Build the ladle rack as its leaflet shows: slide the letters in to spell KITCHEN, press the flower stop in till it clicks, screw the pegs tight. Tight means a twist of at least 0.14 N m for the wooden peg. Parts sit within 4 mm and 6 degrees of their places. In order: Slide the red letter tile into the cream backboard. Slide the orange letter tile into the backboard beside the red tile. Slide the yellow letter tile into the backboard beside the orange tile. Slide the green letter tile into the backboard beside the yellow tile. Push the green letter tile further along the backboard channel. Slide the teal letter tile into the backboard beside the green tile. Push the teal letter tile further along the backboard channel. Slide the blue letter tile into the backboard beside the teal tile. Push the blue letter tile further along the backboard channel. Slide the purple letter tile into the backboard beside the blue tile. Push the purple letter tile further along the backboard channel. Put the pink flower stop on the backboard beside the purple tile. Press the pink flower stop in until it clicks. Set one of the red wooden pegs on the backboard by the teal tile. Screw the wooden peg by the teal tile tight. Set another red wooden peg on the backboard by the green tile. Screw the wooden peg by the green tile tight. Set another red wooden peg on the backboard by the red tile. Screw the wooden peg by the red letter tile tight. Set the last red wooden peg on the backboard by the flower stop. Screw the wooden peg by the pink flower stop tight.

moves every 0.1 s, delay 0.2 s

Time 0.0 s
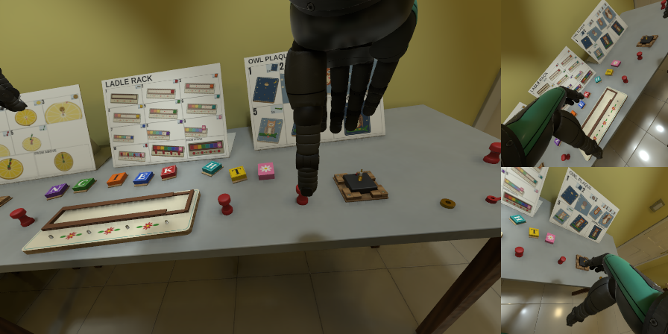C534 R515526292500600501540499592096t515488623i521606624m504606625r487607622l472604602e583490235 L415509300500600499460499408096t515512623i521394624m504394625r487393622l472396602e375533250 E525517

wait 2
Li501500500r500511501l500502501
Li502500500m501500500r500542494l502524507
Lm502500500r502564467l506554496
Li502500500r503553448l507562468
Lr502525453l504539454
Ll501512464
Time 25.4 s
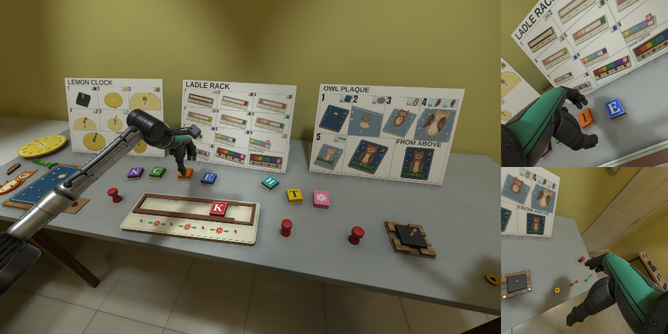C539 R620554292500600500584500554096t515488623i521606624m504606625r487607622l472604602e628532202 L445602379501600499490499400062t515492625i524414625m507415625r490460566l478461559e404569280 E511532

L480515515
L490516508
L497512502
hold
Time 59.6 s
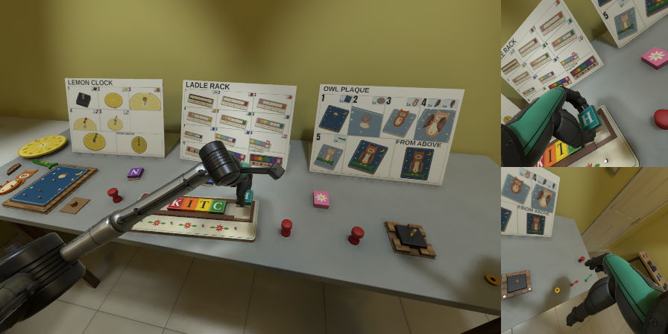C539 R620554292500600500584500554096t515488623i521606624m504606625r487607622l472604602e628532202 L495605341502600501486501401039t515482624i523427625m506427626r490459557l479459551e415580280 E511532

hold
hold
L500505501499502498500
L500511503498503496500
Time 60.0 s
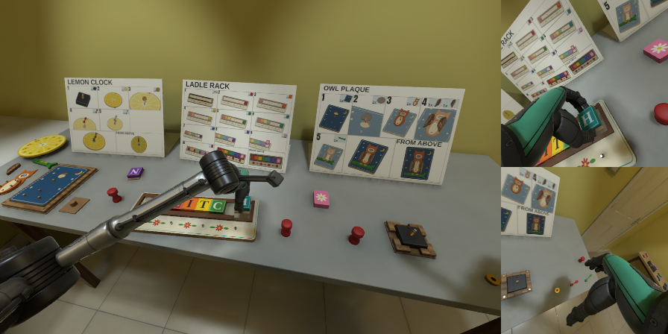C539 R620554292500600500584500554096t515488623i521606624m504606625r487607622l472604602e628532202 L494607340502600500487501401039t515482624i523427625m506427626r490457556l478459551e414580280 E511532

L500512502499502496500
L499509501
L498504500
L497502500
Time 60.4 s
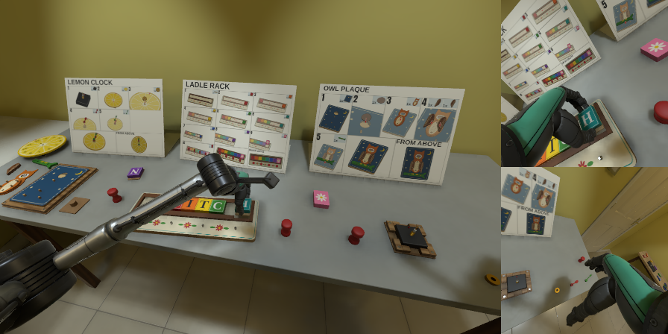C539 R620554292500600500584500554096t515488623i521606624m504606625r487607622l472604602e628532202 L495611341506600499485499401039t515482624i523427625m506427626r490457556l478459551e413580278 E511532

L497500500
L497501500501500501500
L499502499504500504500
L500503498505500505500t499488498
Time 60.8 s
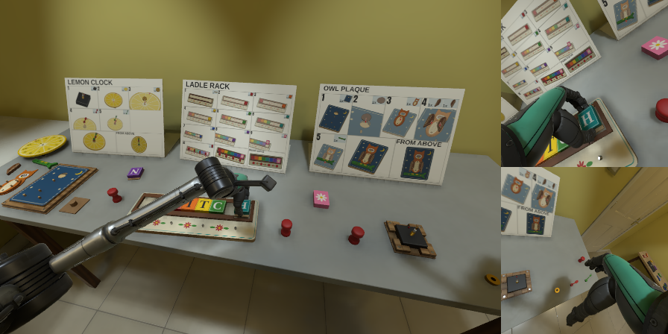C539 R620554292500600500584500554096t515488623i521606624m504606625r487607622l472604602e628532202 L494612341506600499485500401039t516482624i523427625m506427626r490457556l478459551e412580277 E511532

L501502497504500504500
L501502496
L500501495
L500500496498500500500
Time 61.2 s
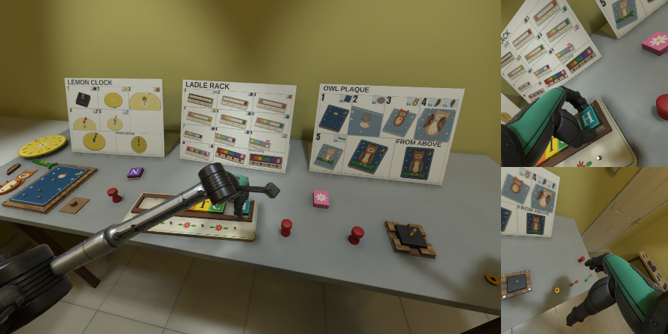C539 R620554292500600500584500554096t515488623i521606624m504606625r487607622l472604602e628532202 L494613340500600505485505401039t516482624i523427625m506427626r490457556l478459551e412581277 E511532

L501500498496500500500
L501501501495500500500
hold
L500500501
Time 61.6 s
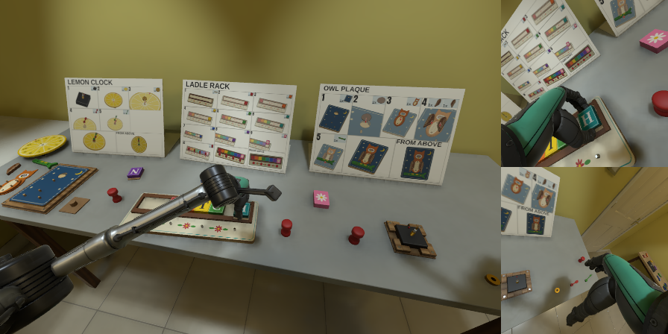C539 R620554292500600500584500554096t515488623i521606624m504606625r487607622l472604602e628532202 L494613339500600501485501401039t515482624i523427625m506427626r490457556l478459551e413581277 E511532

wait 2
Lt500494499i500503500m500504499
Lt501500500i500501500m500501500
Lt500501500i500499500m500499500
Lt500501500i500498500m500498500
Lt500501500i500497500m500497500
Lt500502500i500496500m500497500
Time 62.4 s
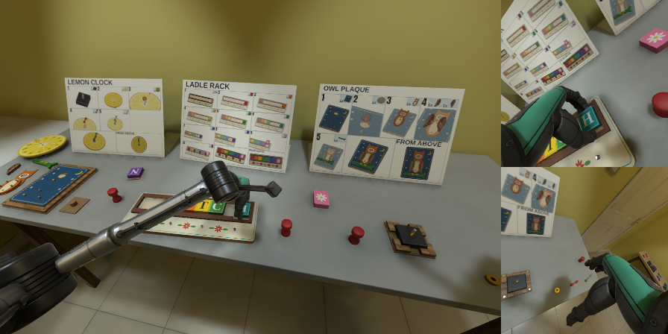C539 R620554292500600500584500554096t515488623i521606624m504606625r487607622l472604602e628532202 L494613340500600500485500401043t515484624i523426626m506426626r490457556l478459551e414581278 E511532

Lt500504500i500493500m500494500r500502503l500500502
Lt500503500i500493500m500494500r500503504l500501503
Lm500494500r500502506l500502506
Li500499500
L503498499t500502500i500499500m501495500l500500503
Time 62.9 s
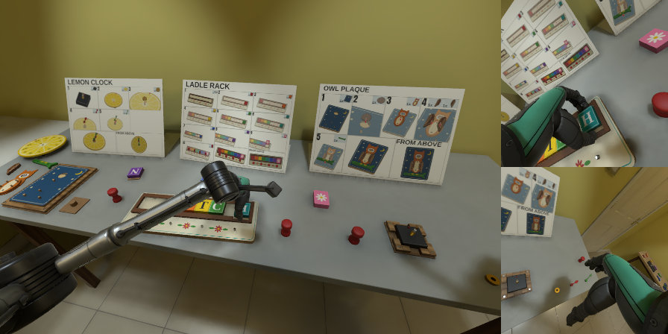C539 R620554292500600500584500554096t515488623i521606624m504606625r487607622l472604602e628532202 L494613340500600500485500401052t515487624i523419626m506420625r490459559l478459553e414581278 E511532

L507495498500499499500r500500502l500500502
L514493498m500498500r500500502
L522495499500499499500m500501500r500500502
L522498505r500500502l501500501
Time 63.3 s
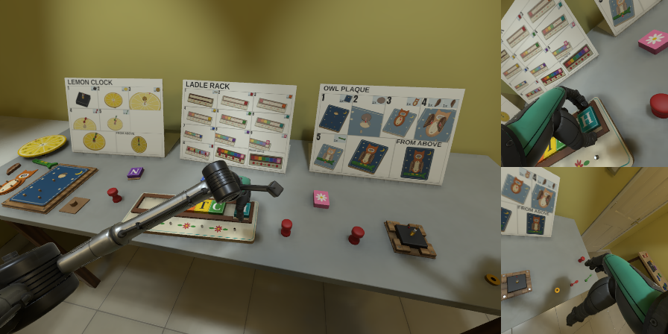C539 R620554292500600500584500554096t515488623i521606624m504606625r487607622l472604602e628532202 L496612339501600500485500401057t515489624i523418626m507415625r490459563l478460558e416582279 E511532

L515499516r500500502l501500501
L504500521
L496501518
L482501512
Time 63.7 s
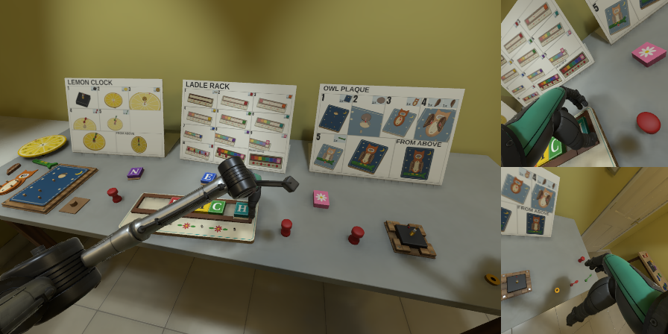C539 R620554292500600500584500554096t515488623i521606624m504606625r487607622l472604602e628532202 L503611343501600499486500401057t515489624i523417626m507417625r490460566l479461559e423582282 E511532

L465500509e472491493
L456500507
L459500505
L471500503
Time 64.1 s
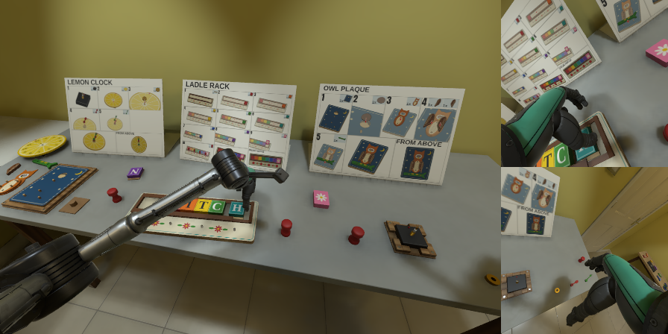C539 R620554292500600500584500554096t515488623i521606624m504606625r487607622l472604602e628532202 L494612348501600500486500401057t515489624i523417626m507417625r490460566l479461559e414579280 E511532

hold
L497500501
L500500500
hold
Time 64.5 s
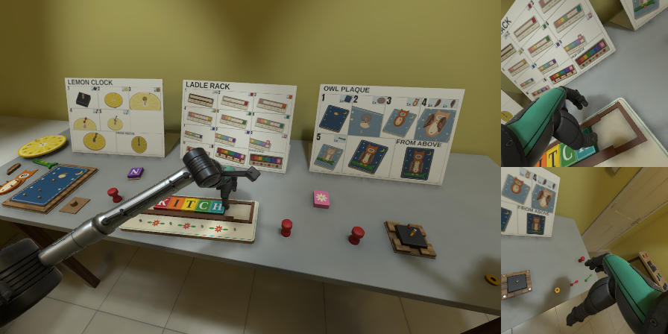C539 R620554292500600500584500554096t515488623i521606624m504606625r487607622l472604602e628532202 L484612349502600500486500401057t515489624i523417626m507417625r490460566l479461559e409578278 E511532

L500494500
L499483501
L493475509t500503500i500497500m500498500
L482475520500501500500
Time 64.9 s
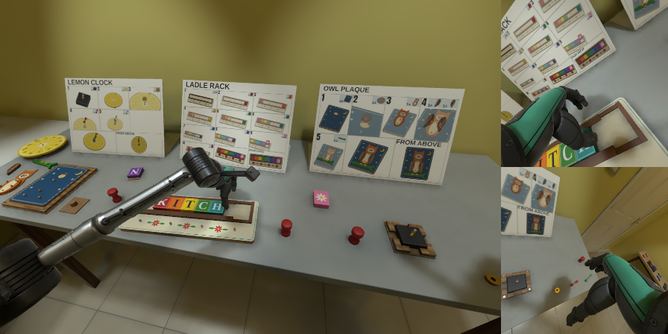C539 R620554292500600500584500554096t515488623i521606624m504606625r487607622l472604602e628532202 L484611349501600499486500401057t515489624i523417626m507417625r490460566l479461559e409577278 E511532

L474481531
L469488536500502500500
L467495538
L466499538500501500500
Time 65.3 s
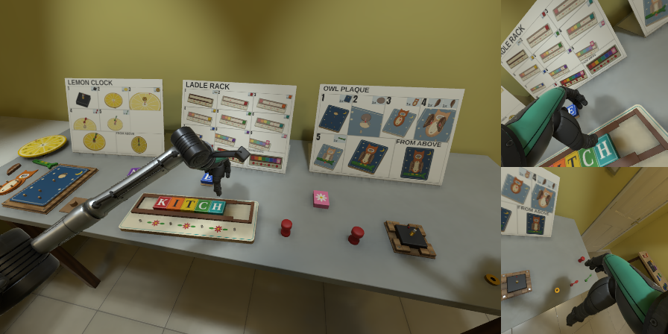C539 R620554292500600500584500554096t515488623i521606624m504606625r487607622l472604602e628532202 L476602359501600499485500401062t515492624i523415626m507415625r490460566l479461559e408572281 E511532

L469504535500501500500
L472509531501502500500
L479514523
L487517513
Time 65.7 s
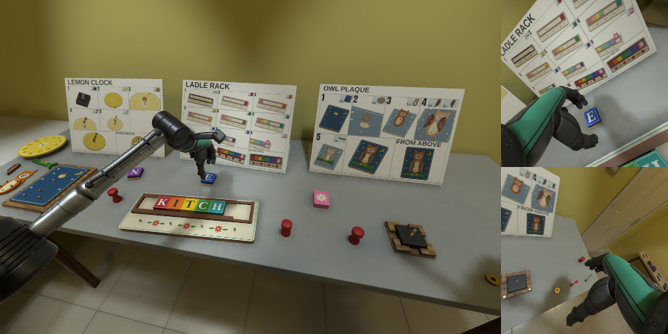C539 R620554292500600500584500554096t515488623i521606624m504606625r487607622l472604602e628532202 L463602374501600499483499402062t515492624i523415626m507415625r490460566l479461559e408570283 E511532

L495515505
L499508501
hold
hold
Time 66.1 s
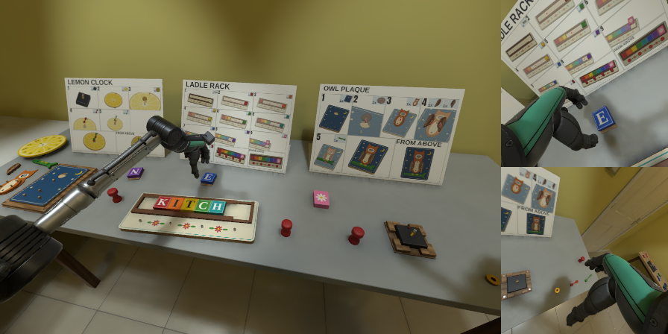C539 R620554292500600500584500554096t515488623i521606624m504606625r487607622l472604602e628532202 L459608379501600499482500402062t515492624i523415626m507415625r490460566l479461559e409571283 E511532

L505503499500501500500
L510505499500502501500
L512509498499503501500
L511511498499503501500
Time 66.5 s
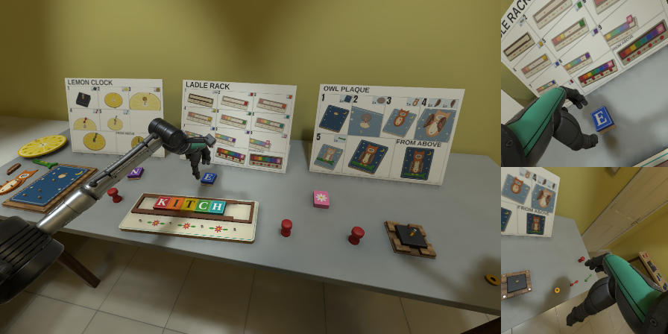C539 R620554292500600500584500554096t515488623i521606624m504606625r487607622l472604602e628532202 L461610379501600500480500402062t515492624i523415626m507415625r490460566l479461559e410571283 E511532

L507513499
L503513499t500497500i500502500m500503500e501501500
L500510500t500491500i500508500m500509500
L499507500t500488500i500512500m500512500
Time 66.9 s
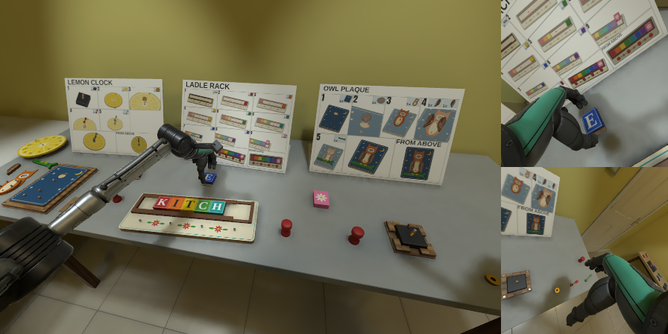C539 R620554292500600500584500554096t515488623i521606624m504606625r487607622l472604602e628532202 L464615378500600499478499403061t515491624i523415626m507415625r490460566l479461559e412572284 E511532

L500505499t500488500i500512500m500512500
L500504500t500491500i500505500m500506500
Lt500501500i500501500m500501500
L500501500t500497499i500502499m500502499r500500499
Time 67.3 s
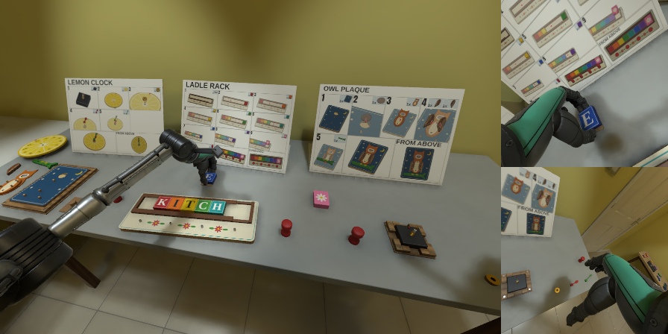C539 R620554292500600500584500554096t515488623i521606624m504606625r487607622l472604602e628532202 L464617379500600499478499403041t515482625i523426626m507426626r490460566l479461559e412573284 E511532

Lt501492498i500504499m499504498r500500497l500500498
Lt501488498i500505499m499506498
L500498500r500500497l501500497
L500487499t500488498i500506499r500500497
L502475497m500506498l501499498
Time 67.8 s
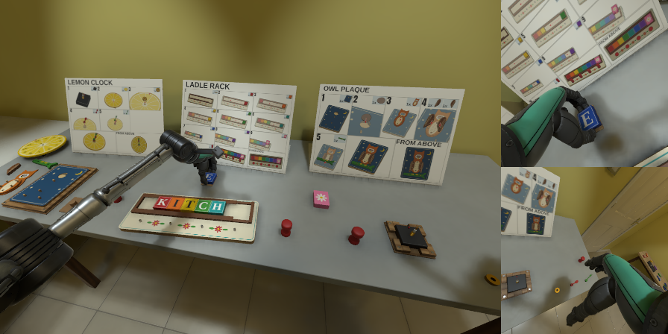C539 R620554292500600500584500554096t515488623i521606624m504606625r487607622l472604602e628532202 L464617379500600499478499403040t515482624i524426625m506427625r490460563l479461557e412573284 E511532

L509465489500499499500r500500497l500500498
L517463480500498499500i499506499l500500498
L524469470t501489498m500506499r500500497l500500498
L529480463500498500500
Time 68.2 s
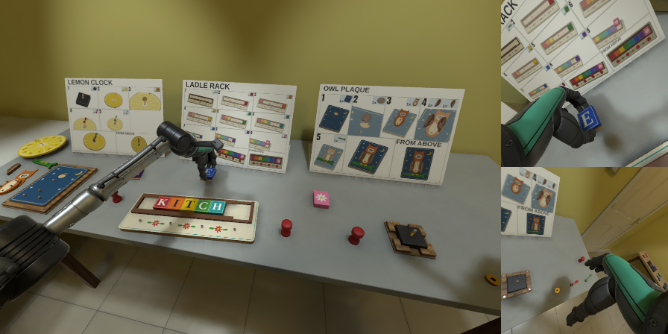C539 R620554292500600500584500554096t515488623i521606624m504606625r487607622l472604602e628532202 L466607375501600499479499402040t515481624i524427625m506427625r490460560l479460555e410571284 E511532

L533491458500497500500r500499498l500499498
L534497457500497500500
L534500457500498500500
L533504458499498500500r499499499l500499499e507509498
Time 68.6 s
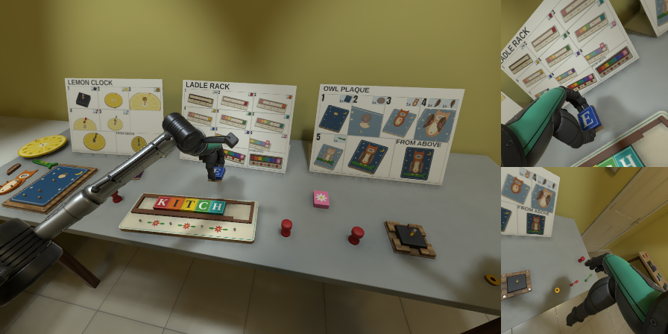C539 R620554292500600500584500554096t515488623i521606624m504606625r487607622l472604602e628532202 L478600360501600500482500402040t515481624i524427625m506427625r490459558l479460553e409573282 E511532

L530509461499498499500e508509498
L526513467499498499500
L517517478r500499499
L509517489
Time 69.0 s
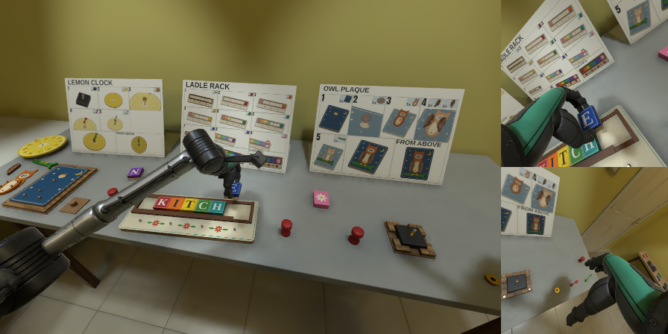C539 R620554292500600500584500554096t515488623i521606624m504606625r487607622l472604602e628532202 L490602344502600500485500401040t515481624i524427625m506427625r490458557l478458551e412577281 E511532

L503512496500500500500
hold
hold
hold
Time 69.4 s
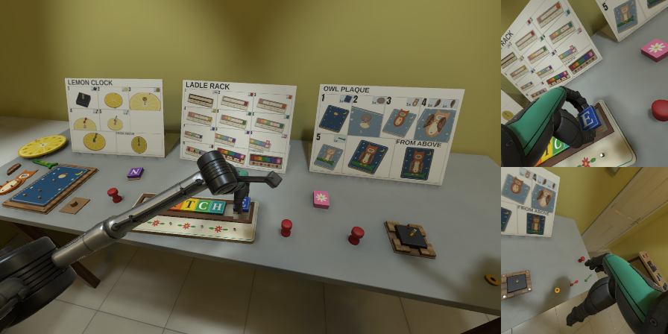C539 R620554292500600500584500554096t515488623i521606624m504606625r487607622l472604602e628532202 L494607339502600500486500401040t515481624i524427625m506427625r490458556l478458551e413579279 E511532

L500506499499501497500
L500511499499501495500
L500512499
L500508499500500498500
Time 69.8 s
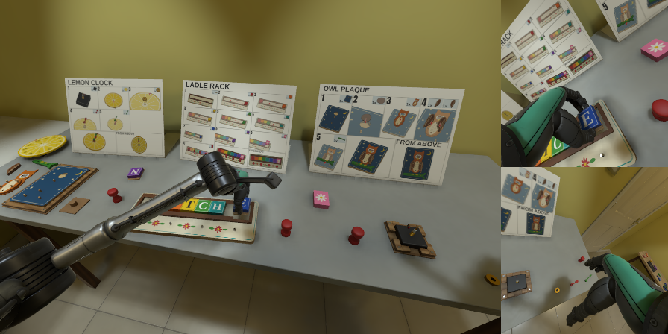C539 R620554292500600500584500554096t515488623i521606624m504606625r487607622l472604602e628532202 L494609339504600499485500401040t515481624i524427625m506427625r490458556l478458551e412580278 E511532

L499505500
L496502501
L496501501500500501500
L497501500499500502500
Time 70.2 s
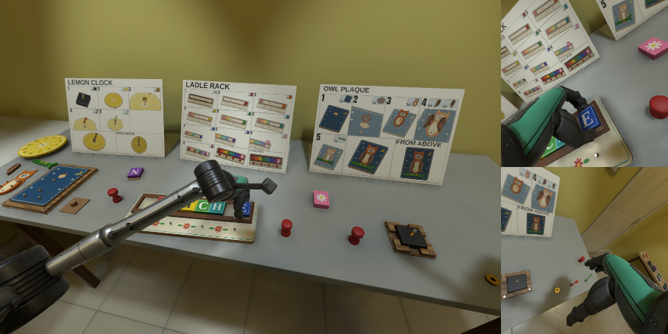C539 R620554292500600500584500554096t515488623i521606624m504606625r487607622l472604602e628532202 L494612339507600499485500401040t515481624i524427625m506427625r490458556l478458551e411581276 E511532

L499502501497500504500
L501503501496500506500
L502502502
L502501503
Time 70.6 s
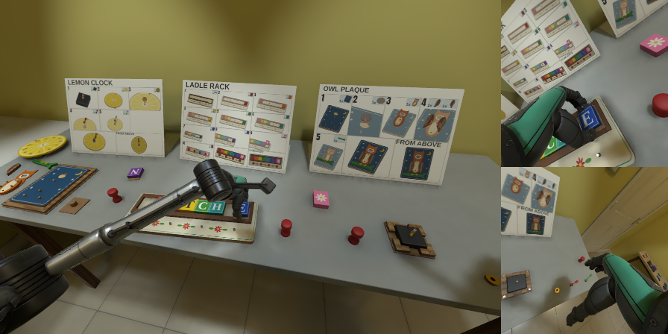C539 R620554292500600500584500554096t515488623i521606624m504606625r487607622l472604602e628532202 L493613339503600496485497401040t516481624i524427625m506427625r490458556l478458551e413580278 E511532

L501501504
L501500503502500500500
L501500501503500500500
L501501498504500499500
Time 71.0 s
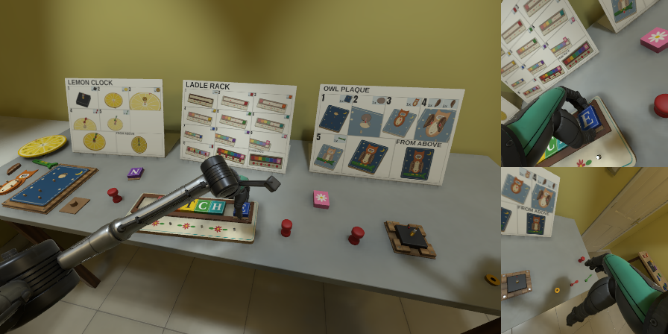C539 R620554292500600500584500554096t515488623i521606624m504606625r487607622l472604602e628532202 L494613340500600495485495401040t516482624i523427625m506427625r490458556l478458551e415580279 E511532

L500501498504500499500
L500500499
hold
hold
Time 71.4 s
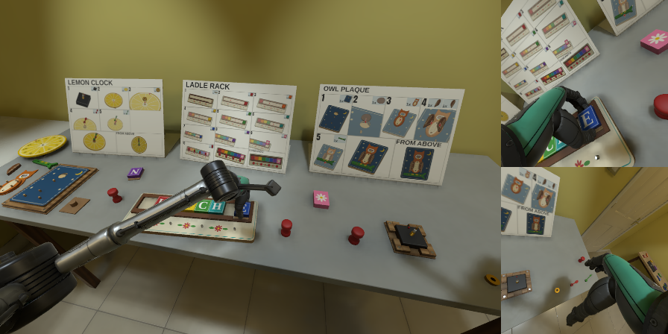C539 R620554292500600500584500554096t515488623i521606624m504606625r487607622l472604602e628532202 L494614340501600500485500401040t516482624i523427625m506427625r490458556l478458551e413581278 E511532

Lt500491499i500504500m500504499
Lt500497500i500501500m500501500
Lt500501500i500499500m500499500
Lt500501500i500499500m500499500
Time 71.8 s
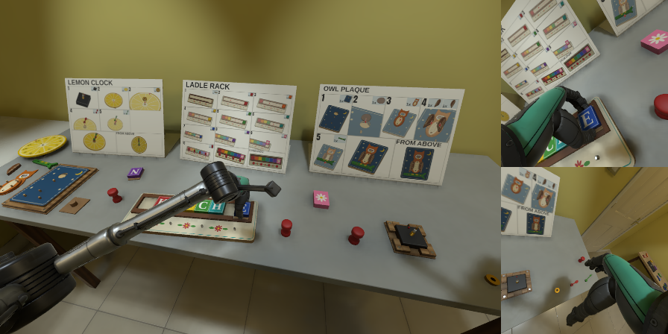C539 R620554292500600500584500554096t515488623i521606624m504606625r487607622l472604602e628532202 L494614340501600500485500401040t515482624i524427625m506427625r490458556l478458551e413581278 E511532

Lt500502500i500498500m500498500
Lt500502500i500498500m500498500
Lt500505500i500495500m500494500r500501501l500501501
Lt500503500r500503503l500502504
Li500496500m500494500r500502506l500501503
Ll501501505
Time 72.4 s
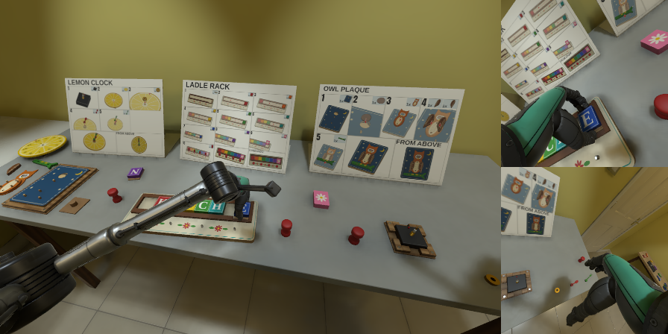C539 R620554292500600500584500554096t515488623i521606624m504606625r487607622l472604602e628532202 L494614340501600500485500401051t515487624i524422625m506421626r490459557l478459552e413581278 E511532

Lt500501500i500497500m500496499r500500503l501501504
L505497499499499500500t500502500i500497500m500496499r500500502l501501504
L511494498499498500500m500498500r500500502l500500502
L519494498m500500501r500500502l500500502
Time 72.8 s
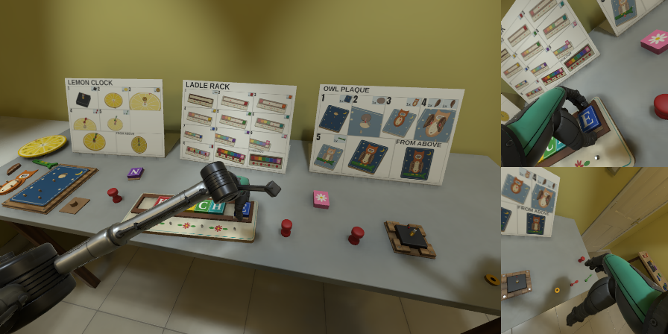C539 R620554292500600500584500554096t515488623i521606624m504606625r487607622l472604602e628532202 L494613340501600500486500401056t515488624i524418625m506416625r490460563l479461558e414581278 E511532

L523496501r500500502
L519499511m500501500r500500502
L510500519
L500500520
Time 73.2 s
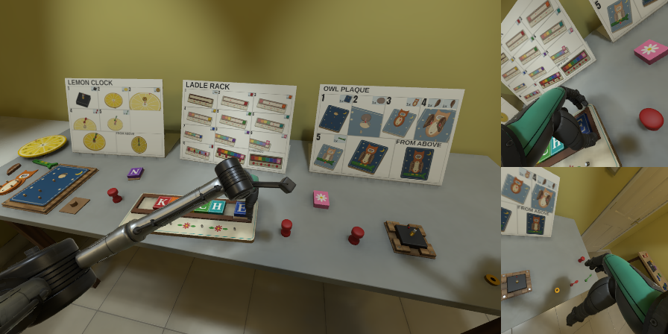C539 R620554292500600500584500554096t515488623i521606624m504606625r487607622l472604602e628532202 L502612341501600499487499401057t515489624i524417625m506416626r490460565l479461560e422582282 E511532

L490501515
L473501510e479493496
L459500507e466490490
L456499506
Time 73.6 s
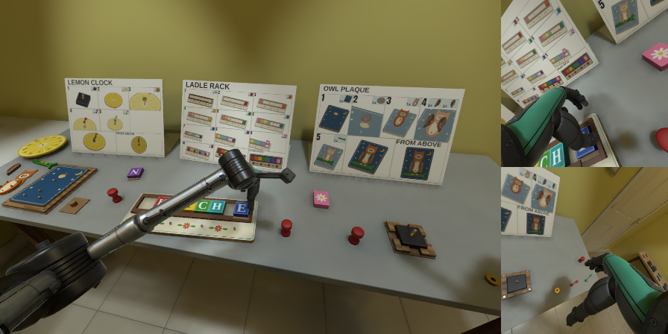C539 R620554292500600500584500554096t515488623i521606624m504606625r487607622l472604602e628532202 L498612348501600499487499401057t515489624i524417625m506417625r490460566l479461560e420581282 E511532

L464499504
L479500502t499500500
hold
hold
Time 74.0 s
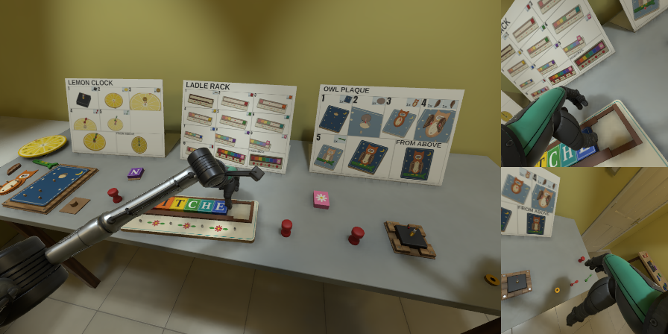C539 R620554292500600500584500554096t515488623i521606624m504606625r487607622l472604602e628532202 L484612350501600499487500401057t516489624i524417625m506417625r490460566l479461560e410577278 E511532

hold
L498488501
L494477502t500503500i500497500m500498500
L480473508500498500500
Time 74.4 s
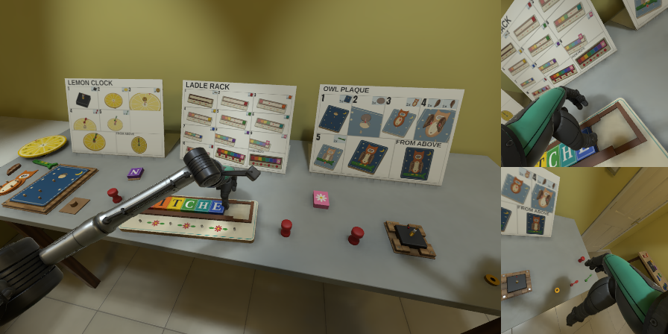C539 R620554292500600500584500554096t515488623i521606624m504606625r487607622l472604602e628532202 L484611350501600499487499401057t515489624i524417625m506417625r490460566l479461560e409577278 E511532

L465478513500497500500i500498500
L454485518500496500500
L451492519500496500500
L450496520500496500500e478485490
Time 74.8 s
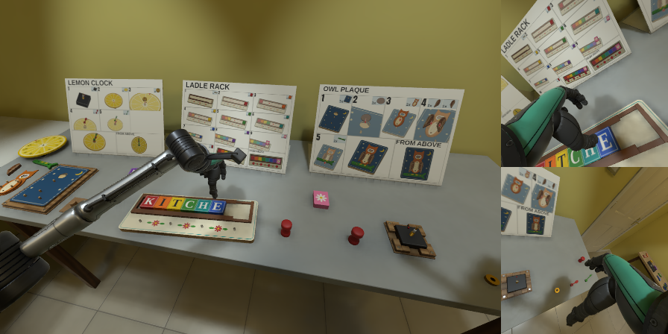C539 R620554292500600500584500554096t515488623i521606624m504606625r487607622l472604602e628532202 L472602355501600500491500400062t515492624i524415625m507415625r490460566l479461560e403572277 E511532

L450497519500496500500e480485491
L450498519500496500500e483487491
L450499519500496500500e487489492
L450499519501496500500e489489493
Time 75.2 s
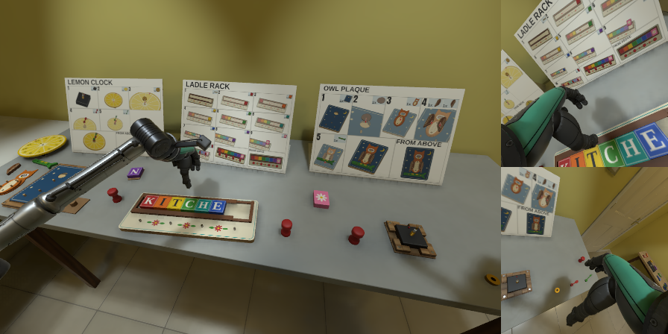C539 R620554292500600500584500554096t515488623i521606624m504606625r487607622l472604602e628532202 L451601363501600499496499400062t515492624i524415625m507415625r490460566l479461560e395566273 E511532

L450499519501496500500
L450499519500496500500
L451500519500495500500
L451499520501495500500
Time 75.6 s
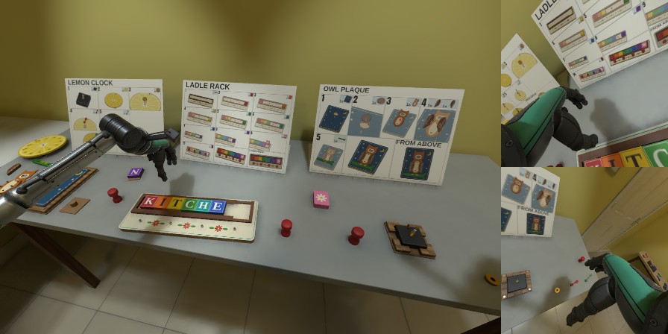C539 R620554292500600500584500554096t515488623i521606624m504606625r487607622l472604602e628532202 L431601371502600499502499400062t515492624i524415625m507415625r490460566l479461560e392562271 E511532

L451500519501496501500
L450501518500496501500
L451503518500496500500
L456507517500496500500
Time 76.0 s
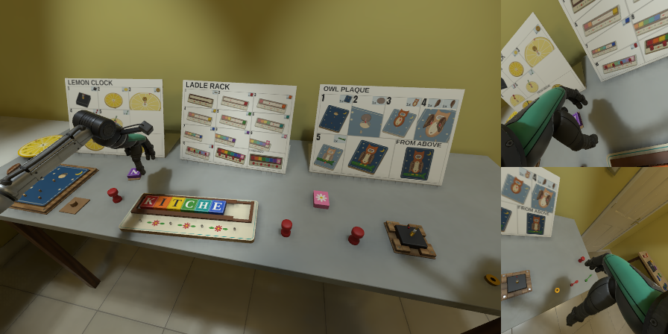C539 R620554292500600500584500554096t515488623i521606624m504606625r487607622l472604602e628532202 L410601380501600500508499400062t515492624i524415625m507415625r490460566l479461560e392561273 E511532

L463512514501497500500
L475516509501498501500
L487517505
L496511502500499501500
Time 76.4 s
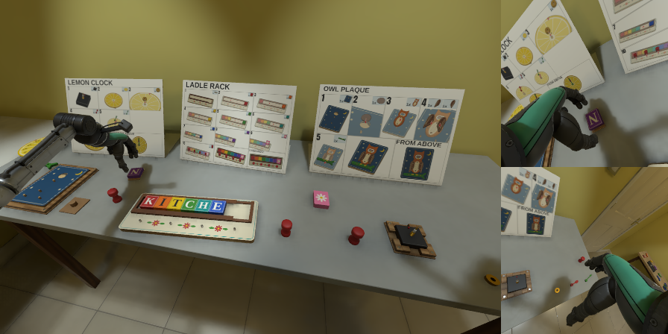C539 R620554292500600500584500554096t515488623i521606624m504606625r487607622l472604602e628532202 L395605386502600500512500401062t515492624i524415625m507415625r490460566l479461560e396561277 E511532

hold
L500500500
hold
L500501500
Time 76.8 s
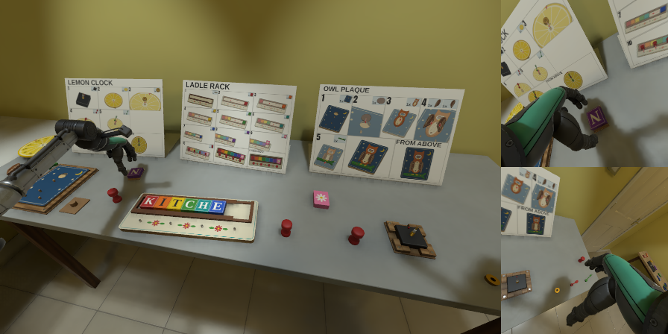C539 R620554292500600500584500554096t515488623i521606624m504606625r487607622l472604602e628532202 L394608386501600500513500401062t515492624i524415625m507415625r490460566l479461560e397562278 E511532

L502505504500503500500
L503511507499505501500
L503515507499504501500
L502517505t500496500i500503500m500503500
L501515502500501500500t500490500i500508500m500508500
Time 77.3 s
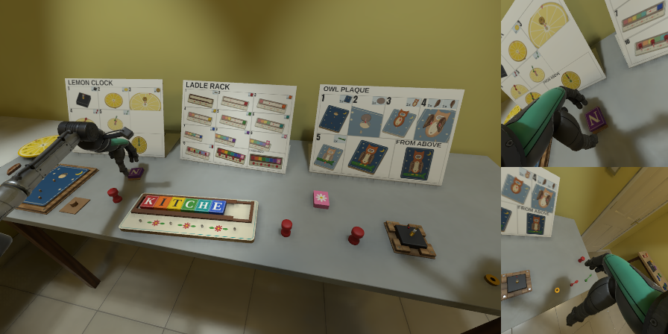C539 R620554292500600500584500554096t515488623i521606624m504606625r487607622l472604602e628532202 L394611388500600499509499400062t515492624i524415625m507415625r490460566l479461560e400563281 E511532

L500511500t500487500i500512500m500512500
L500506499t500488500i500512500m500512500
L500504500t500499500i500501500m500501500
Lt500496499i500501499m500501499r500500499l500500499
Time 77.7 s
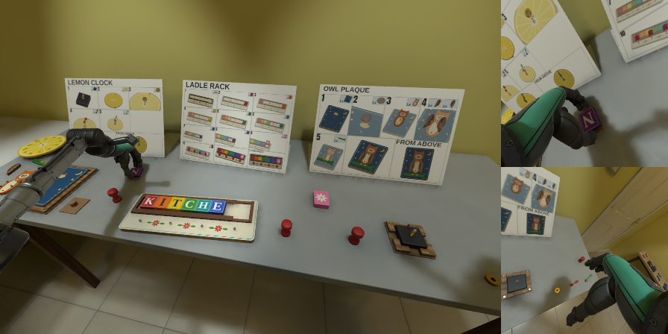C539 R620554292500600500584500554096t515488623i521606624m504606625r487607622l472604602e628532202 L395617389500600499508499400043t515482624i524424626m506424625r490460566l479461560e402564281 E511532

Lt501490498i499502499m500503498r500500497l501500497
Li499505499
Lt501490499i499506500m500506499r500500497
L500497499r500500497l501500497
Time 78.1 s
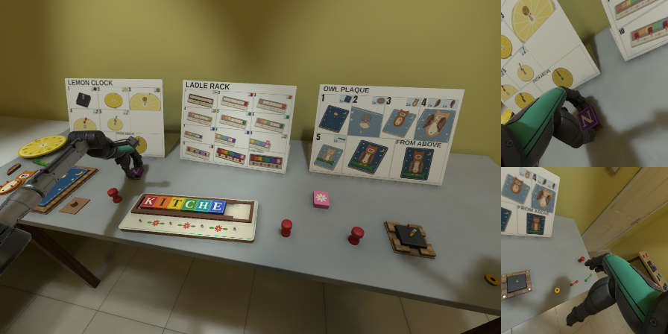C539 R620554292500600500584500554096t515488623i521606624m504606625r487607622l472604602e628532202 L395618389500600499508499400040t515480624i524425625m507425625r490460564l479461558e402564281 E511532

L501487499500502500500i500506499
L504475498500506500500t500490498r500500497
L514467494501518500500t500489498r500499497l500500498
L523467489500530499500
